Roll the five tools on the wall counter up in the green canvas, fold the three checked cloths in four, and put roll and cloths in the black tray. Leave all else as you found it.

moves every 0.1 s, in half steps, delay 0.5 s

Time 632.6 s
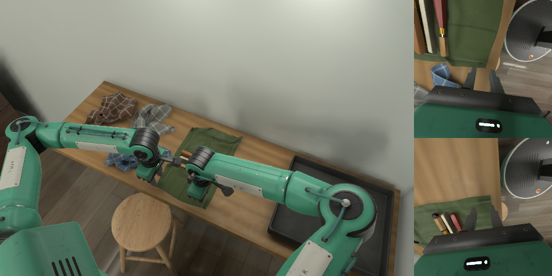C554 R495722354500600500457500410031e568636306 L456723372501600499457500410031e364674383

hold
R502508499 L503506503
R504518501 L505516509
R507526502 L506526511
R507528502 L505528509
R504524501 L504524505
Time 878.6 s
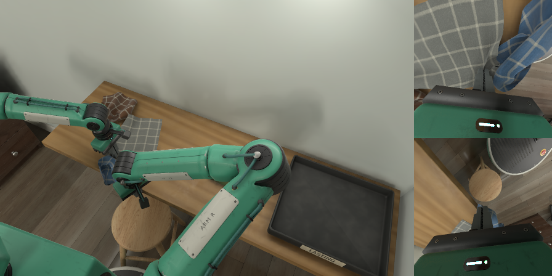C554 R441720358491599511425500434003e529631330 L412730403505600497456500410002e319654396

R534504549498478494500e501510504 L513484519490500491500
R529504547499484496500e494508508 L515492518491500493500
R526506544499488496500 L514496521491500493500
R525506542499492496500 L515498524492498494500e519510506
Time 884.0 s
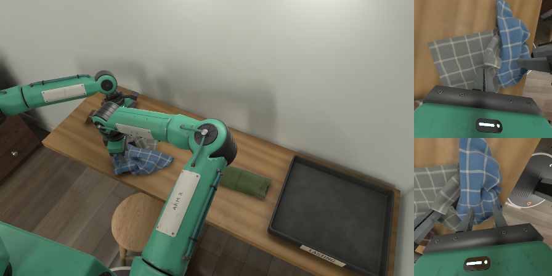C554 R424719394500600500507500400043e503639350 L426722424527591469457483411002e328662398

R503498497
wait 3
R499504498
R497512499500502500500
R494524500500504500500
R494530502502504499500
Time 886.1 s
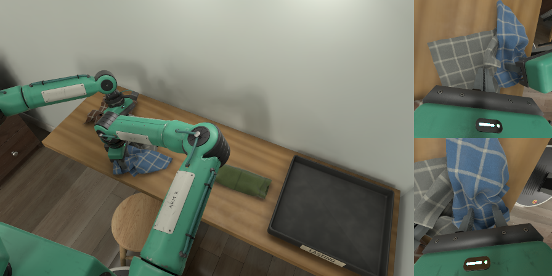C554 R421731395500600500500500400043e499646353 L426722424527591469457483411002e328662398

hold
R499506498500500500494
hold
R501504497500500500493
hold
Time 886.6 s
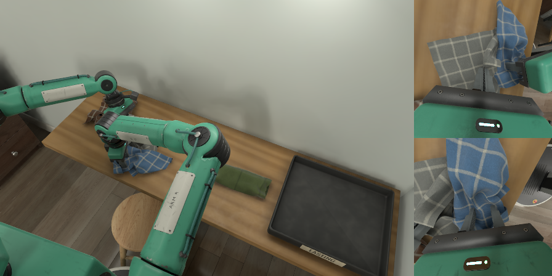C554 R421731395500600500500500400035e499646353 L426722424527591469457483411002e328662398

R501506497500500500493
R502506499
R501506497500500500493
R501506497
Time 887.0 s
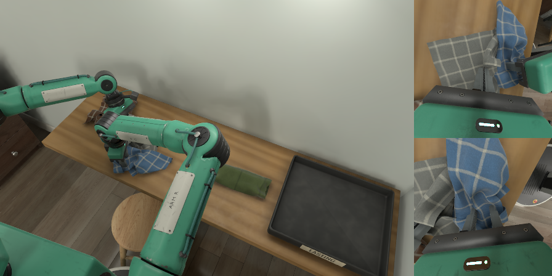C554 R421731395500600500500500400024e499646353 L426722424527591469457483412002e328662398

R501506496500498500494
R501506497498498501494
hold
hold
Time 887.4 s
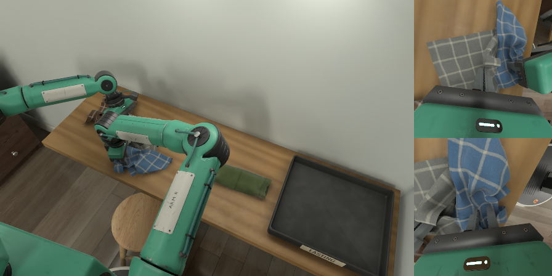C554 R421731396500600500500500400013e499646353 L426722424527591469457483412002e328662398

hold
hold
hold
hold
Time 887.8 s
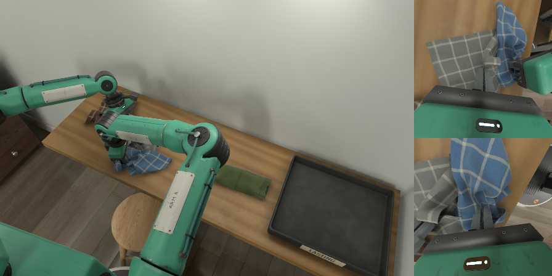C554 R421731396500600500500500400005e499646353 L426722424527591469457482412002e328662398

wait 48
R500504494
R499502492
R499500492
R499498490
R500496487
R500496487
hold
R499500492
hold
R499500492
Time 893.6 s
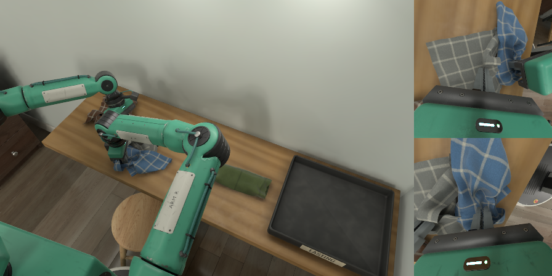C554 R421731396500600500500500400005e499646353 L426722424527591469457482412002e328662398

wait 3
R500500489
R500500487
R499502485
hold
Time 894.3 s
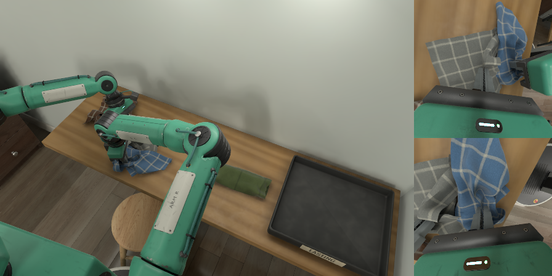C554 R421730396500600501500501400005e499645353 L426722423527591468457482412002e328662398

R498502488
hold
hold
hold
hold
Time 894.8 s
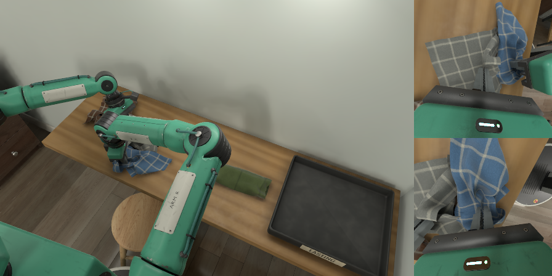C554 R421730395500600501500501400005e500645353 L426722423527591468457482412002e328662398

R500500487
R499500485
R499502485
R499502485
R498502484
R498502484
hold
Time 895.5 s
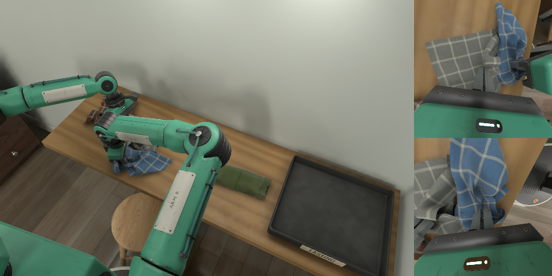C554 R421730395500600501500501400005e500645353 L426722423527591468457482412002e328662398

hold
hold
hold
R499502485
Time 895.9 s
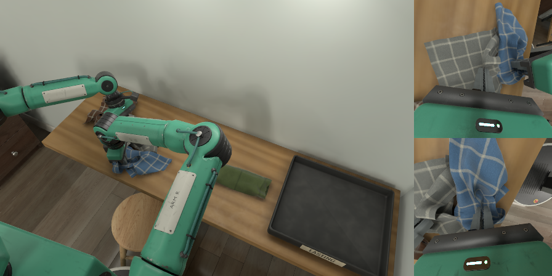C554 R421730394500600502500502400005e500644352 L426722423527591468456482412002e328662398

R498502484
R498502482
hold
R500504483e496500501
R500504481
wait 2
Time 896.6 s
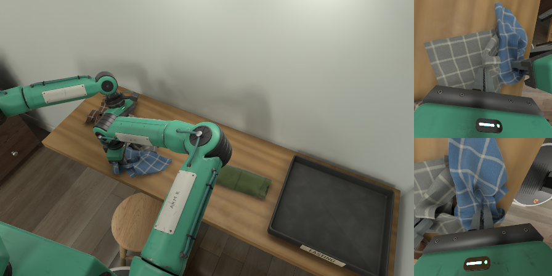C554 R421730393500600502500502400005e500644352 L426723423527591468456481412002e328663398

R499502485496498499490
hold
hold
R497504484
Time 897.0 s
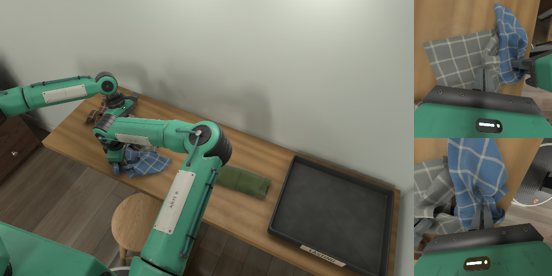C554 R421730393500600502499502400006e500643352 L426723423526591467456481412002e328663398

hold
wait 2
R498502482
hold
R497504480
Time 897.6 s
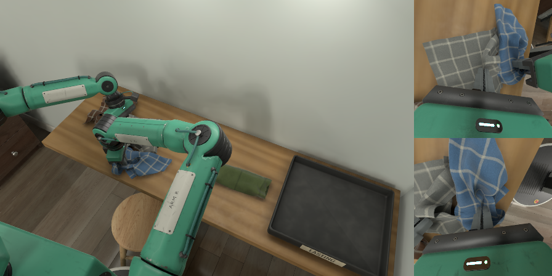C554 R421730393500600502499502400003e500643352 L426723423526591467456481412002e328663399

R497504480
R497504480
R496504478
hold
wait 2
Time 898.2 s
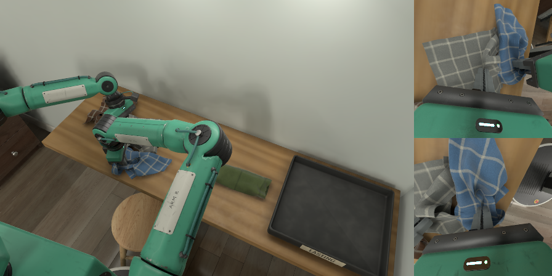C554 R421729393500600503499503400003e500643352 L426723422526591467456481412002e328663398

R497504480
R496504478
R498504475
R498504475
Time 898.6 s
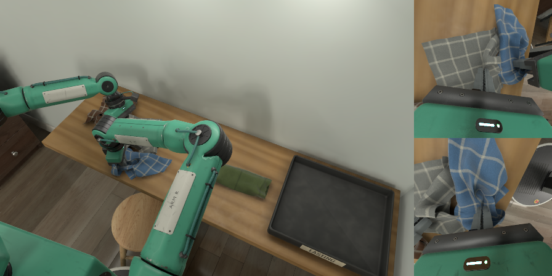C554 R421729392500600503499503400003e500642352 L426723422526591467456481412003e328663399

hold
L501490510504498499500
hold
hold
hold
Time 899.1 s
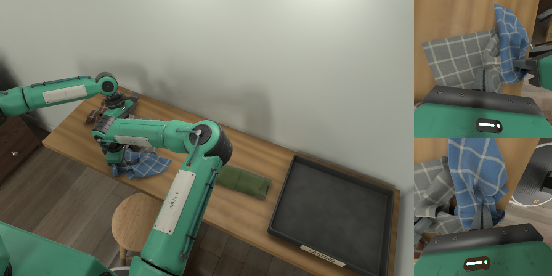C554 R421729391500600503499503400003e500642352 L426723422526591467456480412003e328663399

R500504481
R503504480
R506504481
R506504481
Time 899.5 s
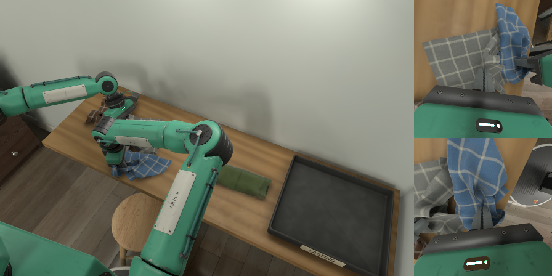C554 R421729391501600502499502400003e500642352 L425723423526591467456481412002e328663399

R506504481
R506504481
hold
hold
hold
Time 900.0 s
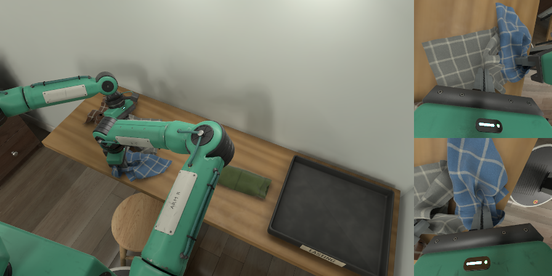C554 R423729390500600503499503400003e502642351 L425723423526591467456481412002e328663399

hold
R494506483
R490506482
R481504481
